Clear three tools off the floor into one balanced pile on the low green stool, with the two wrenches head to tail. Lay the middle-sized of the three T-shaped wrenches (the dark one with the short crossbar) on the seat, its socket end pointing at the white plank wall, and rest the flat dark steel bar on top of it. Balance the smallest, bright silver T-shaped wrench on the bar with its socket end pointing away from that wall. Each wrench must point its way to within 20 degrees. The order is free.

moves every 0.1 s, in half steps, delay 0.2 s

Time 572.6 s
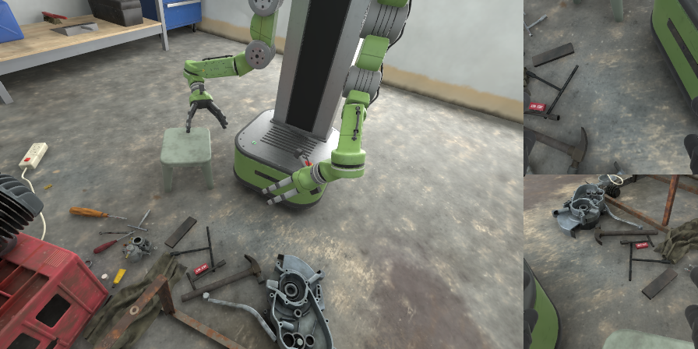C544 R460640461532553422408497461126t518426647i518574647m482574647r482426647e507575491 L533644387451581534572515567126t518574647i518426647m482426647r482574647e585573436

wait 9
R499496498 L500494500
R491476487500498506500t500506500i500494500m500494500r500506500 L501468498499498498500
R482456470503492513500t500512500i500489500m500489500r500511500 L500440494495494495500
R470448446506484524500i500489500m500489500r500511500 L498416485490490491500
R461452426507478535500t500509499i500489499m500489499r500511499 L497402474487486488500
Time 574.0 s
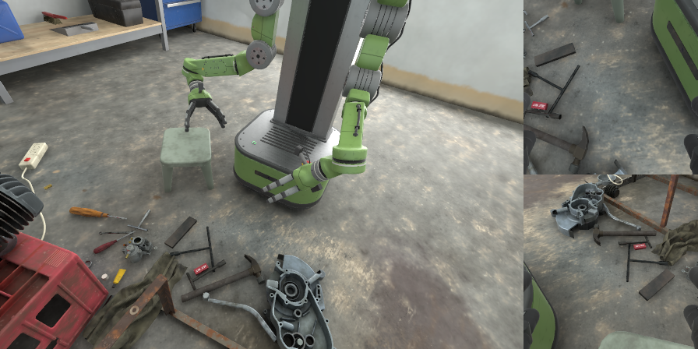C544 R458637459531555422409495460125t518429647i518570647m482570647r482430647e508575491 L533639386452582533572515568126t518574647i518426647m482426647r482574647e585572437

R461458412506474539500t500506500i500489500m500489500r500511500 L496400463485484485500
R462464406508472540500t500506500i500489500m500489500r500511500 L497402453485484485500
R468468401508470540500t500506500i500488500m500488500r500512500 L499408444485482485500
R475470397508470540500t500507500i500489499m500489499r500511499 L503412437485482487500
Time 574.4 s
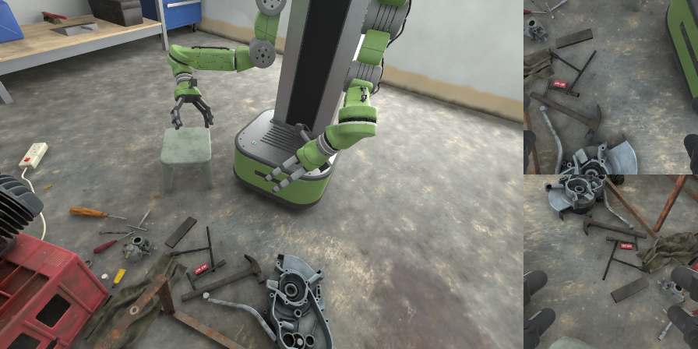C544 R450628443529567432421476443099t518441647i518556647m482556647r482444647e508575493 L533619379458589519566516574126t518574647i518426647m482426647r482574647e586570440

R482474395510468538500t500507500i500489494m500489494r500511494 L508418429483482487500
R490474395511466536500t500508500i500488489m500488489r500512489 L511422426483482487500
R499476394511464534500t500508499i500487485m500487485r500513485 L514426423482482489500
R507478394512462532500t500509495i500489489m500489489r500511489 L520430422482482491500
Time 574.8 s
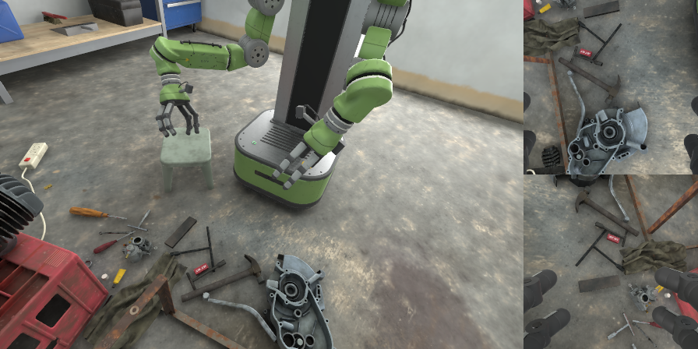C544 R445622421523580444446463425076t518450647i518542644m482542644r482458644e500575492 L534601364465594502557519580126t518574647i518426647m482426647r482574647e583566433

R517478395512462530500t500509492i500490494m500490494r500510494 L527434420480482490500
R525480397513462529500t500510488i500490498m500490498r500510498e479490463 L531438419480480490500e487486451
R537482400515460527500t500512488i500494499m500494499r500506499e472480423 L537440421479480492500
R546482403518458526500t500510492i500495500m500494500r500505500e479476413 L543442421479482492500
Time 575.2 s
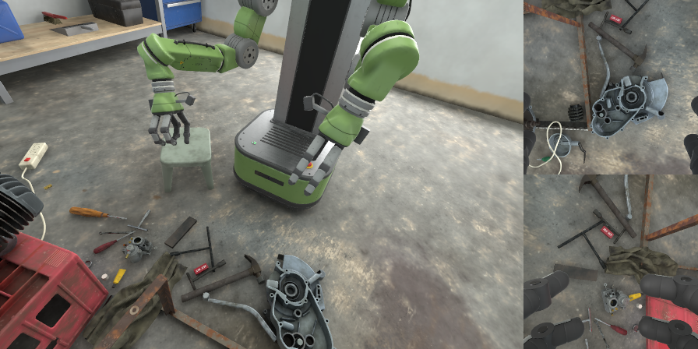C544 R447618398517589458479462410051t518461641i518528631m482528631r482472631e489573481 L538586346474595485547526584126t518574647i518426647m482426647r482574647e579560422

R555480408516458523500t500508496i500496500m500496500r500504500e490472412 L549448422479482492500
R565484417517458521500t500506499 L552450425479482494500
R574486421517458519500t500505500 L560452428477480493500
R578488429518458518500t500506500 L564456429477482493500
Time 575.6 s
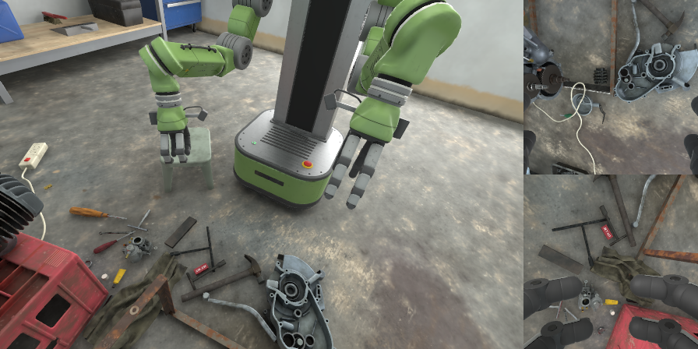C544 R457615377510596475515473405032t518473631i518521631m482521631r482479631e485568464 L548574328482593468537537586126t518574647i518426647m482426647r482574647e578557412

R578490439517460515500t500505499i500495498m500495498r500505498 L564460435478484496500
R577492447514466510500t500502500i500499500m500499500r500501500 L564466441482486497500
R567498461510476507500t500502498i500496498m500496498r500504498 L557478454486490498500
R551502473505486504500t500500501i500502501m500502501r500498501 L545488467490494497500
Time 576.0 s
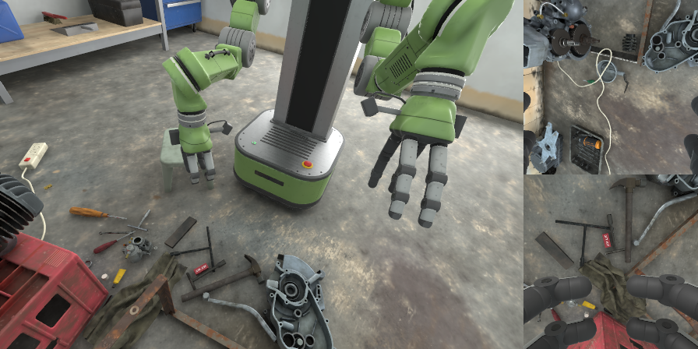C544 R476613361503600492548491413022t518480630i518518630m482518630r482482630e490557442 L564564311491587451526549583126t518574647i518426647m482426647r482574647e580554403

R527502485502494501500 L524494482
Rt500500501 L507496496
hold
hold
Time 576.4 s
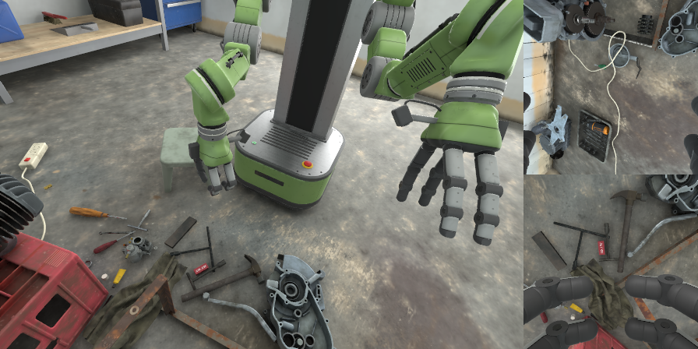C544 R483614357501600495554495416023t518480631i518519630m482519630r482481630e493554437 L570563305493585448524552582126t518574647i518426647m482426647r482574647e582554401

R499498502
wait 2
L497498503
R499498504
hold
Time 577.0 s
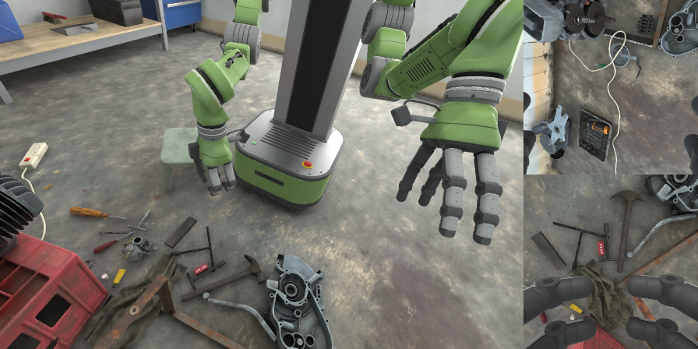C544 R482614357502600495554495416023t518480631i518519631m482519631r482481631e493554437 L570563306493585447524553582126t518574647i518426647m482426647r482574647e582554401

R499498502
hold
R499500502
R499504502 L499504502
R499512502e500514500 L499512502e501516498
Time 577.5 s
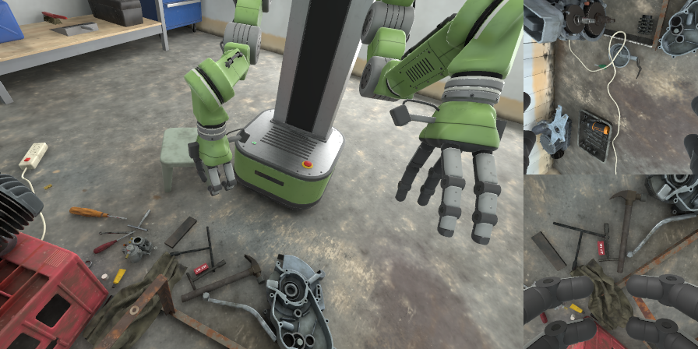C544 R482614357502600495554495416023t518480631i518519631m482519631r482481631e492554437 L570563306493585447524553582126t518574647i518426647m482426647r482574647e582554401

R500520500e501526498 L501520502e499526496
R500530500e501534498 L499528502e501532498
R500534500e501536498 L499532502e500534500
R499540502e500542500 L499540502e499544498
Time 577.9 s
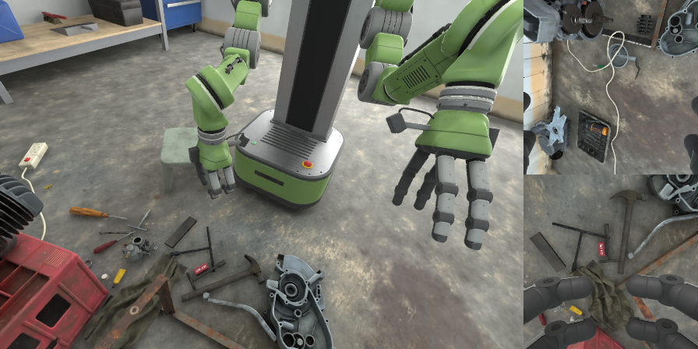C544 R482619357502600495554495416023t518480631i518519631m482519631r482481631e492559437 L570568306493585447524553581126t518574647i518426647m482426647r482574647e582559401

R499546502e501548498 L499546502e499550498
R499554502e501548498 L499552502e500552500
R499554502e501546498 L499554502e499550502
R499550502e500544500 L499550502e499548502
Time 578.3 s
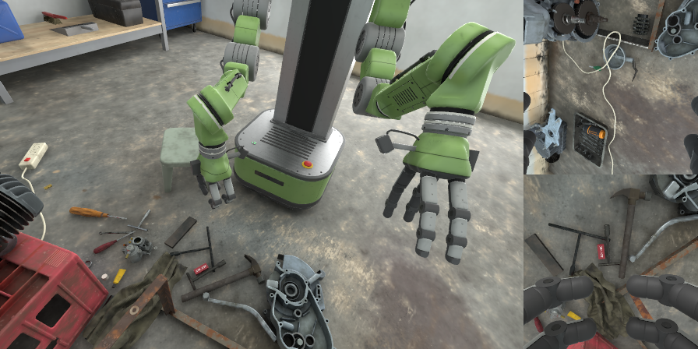C544 R482628357502600495554495416023t518480631i518519631m482519631r482481631e492566437 L570577306493585447524552582126t518574647i518426647m482426647r482574647e582566401

R500544500e501544498 L499544502e500544500
R499544502e501544498 L499542502e500544500
R499544502e500542500 L499544502e500544500
R499540502e501540498 L499540502e501542498
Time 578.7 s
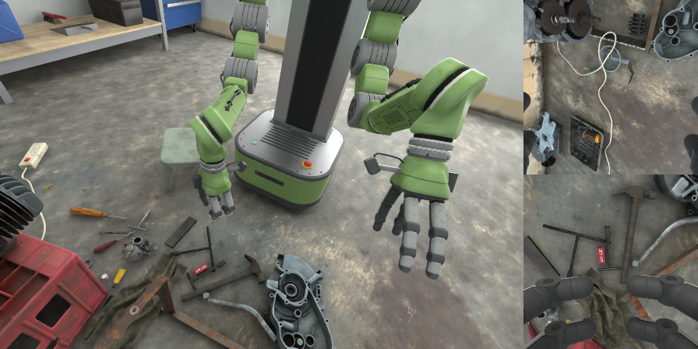C544 R482639357502600495554495416023t518480631i518519631m482519631r482481631e492576437 L570588306493585447524553581126t518574647i518426647m482426647r482574647e582577402

R500534500e501540498 L500534500e499540498
R500538500e501542498 L500538500e501542498
R499544502e501542498 L499542502e500544500
R499542502e500542500 L499540502e500542500
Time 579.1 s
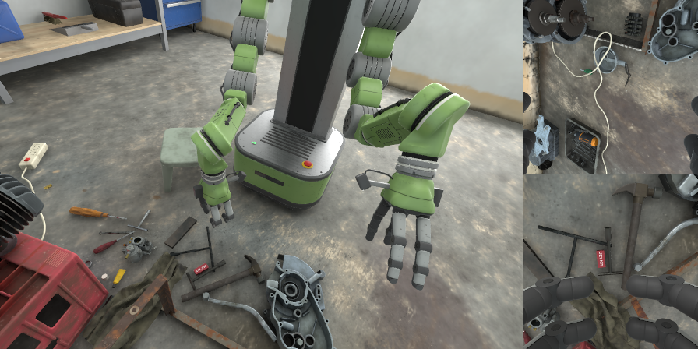C544 R482648357502600495554495416023t518480631i518519631m482519631r482481631e492585437 L570597306493585447524553581126t518574647i518426647m482426647r482574647e582586402

R499542502e501542498 L499540502e500542500
R500540500e501542498 L499540502e501542498
R500542500e501542498 L499542502e501544498
R500542500e501542498 L499542502e500544500
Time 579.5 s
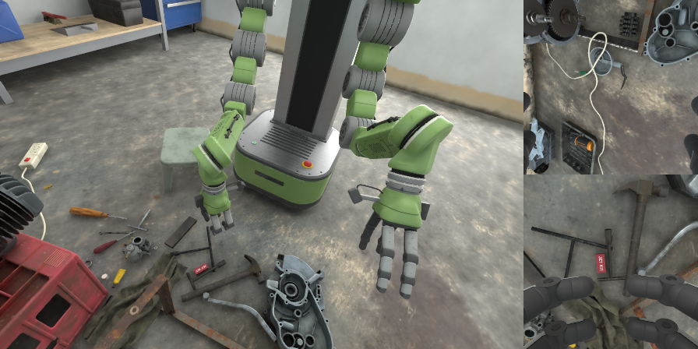C544 R482658358502600495554495416023t518480631i518519631m482519631r482481631e492595437 L570607306493585447524553582126t518574647i518426647m482426647r482574647e582595402

R499540502e500542500 L500540500e501544498
R499538502e500542500 L500540500e501542498
R499540502e500542500 L499540502e500542500
R500542500e501542498 L501542502e500544500
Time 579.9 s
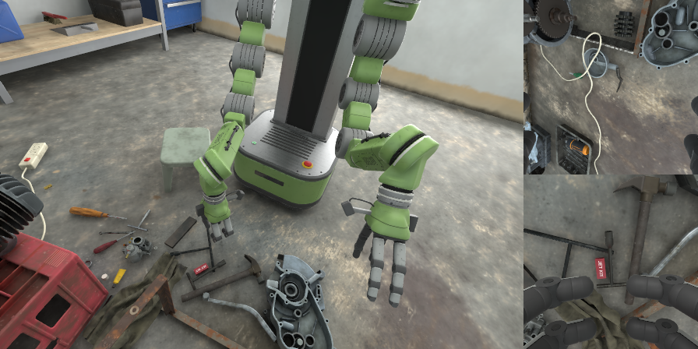C544 R482667358502600495554495416023t518480631i518519631m482519631r482481631e492604437 L570616306493585447524553581126t518574647i518426647m482426647r482574647e582605402

R500542500e501542498 L499540502e501544498
R500540500e501542498 L499538502e501542498
R499540502e500542500 L499538502e500542500
R499540502e500542500 L500540500e500542500
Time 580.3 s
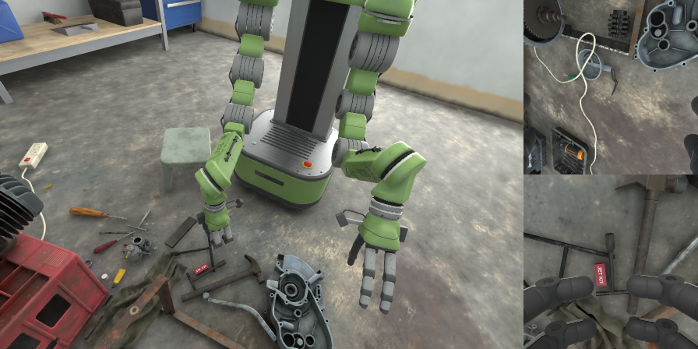C544 R482678357502600495554495416023t518480631i518519631m482519631r482481631e492616437 L570627306493585447524553581126t518574647i518426647m482426647r482574647e582617402

R500540500e500542500 L500540500e501542498
R500542500e501542498 L499542502e500544500
R502542501e500542500 L499542502e500544500
R501540502e500542500 L500540500e500542500
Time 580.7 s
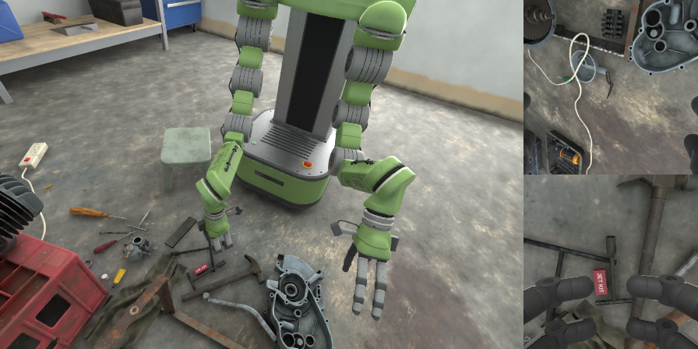C544 R482686357502600495554495416023t518480631i518519631m482519631r482481631e492623437 L570635306493585447524553581126t518574647i518426647m482426647r482574647e582624402

R500536500e500540500 L500534500e501538498
R500530500e501540498 L499528502e499538496
R500522500e501534498 L499522502e499530496
R499514502e500520500 L499514502e499520498
